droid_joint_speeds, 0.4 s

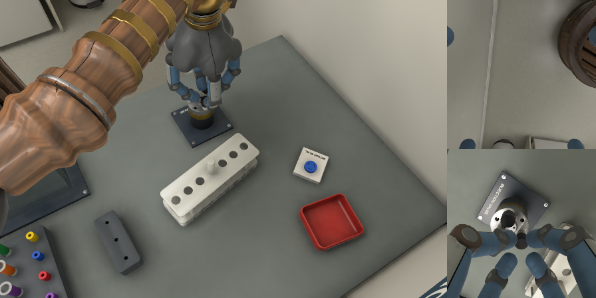R joints 42 92 -88 110 92 -91 136, 636 -140 132, 0 0 -100, 38 -93 0, 22, tips 0 -21 179, 21 0 179, 0 21 178, -21 0 178. L joints -102 -66 103 136 82 -115 144, 467 357 109, 0 -1 -100, 0 -100 1, 195, tips 0 110 179, 110 0 179, 0 -110 179, -110 0 179. Torso joints 263. Base. Camera 688 -595 688, -1 50 -86, 100 6 2

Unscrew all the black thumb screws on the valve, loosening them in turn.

[0.00, -0.01, -0.05, 0.01, -0.05, 0.03, 1.10, 0.89, 0.000, 0.000, 0.000, 0.000, 0.000, 0.000, 0.000, 0.000, 0.000, 0.000, 0.000, 0.000, 0.00, 0.00, 0.00, 0.00, 0.00, 0.00, 0.00, 0.00, 0.000, 0.000, 0.000, 0.000, 0.000, 0.000, 0.000, 0.000, 0.000, 0.000, 0.000, 0.000, 0.001, 0.000, 0.000, 0.000]
